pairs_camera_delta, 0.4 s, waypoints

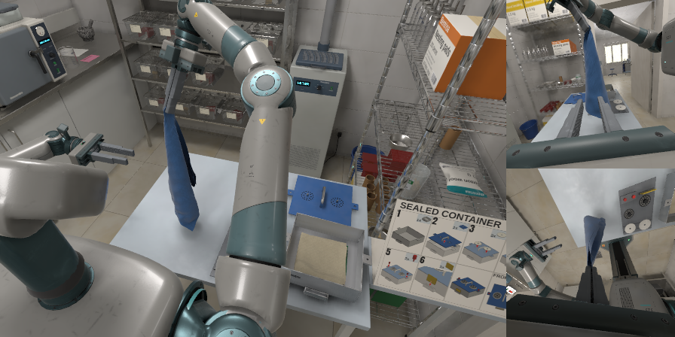R -232 -167 789, -35 88 32, 75 47 -47, 2. L -430 -40 975, 98 19 -6, -17 66 -73, 35. Base. Camera 912, 2 -74 -68

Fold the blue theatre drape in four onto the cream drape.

R: position x=+4 y=+1 z=-1 rotation rx=+13.2 ry=-2.8 rz=-14.5 grip=+1 | L: position x=+0 y=+4 z=+4 rotation rx=+0.0 ry=+0.2 rz=-0.3 | base forward=+0 left=+0 turn_left=+0.0
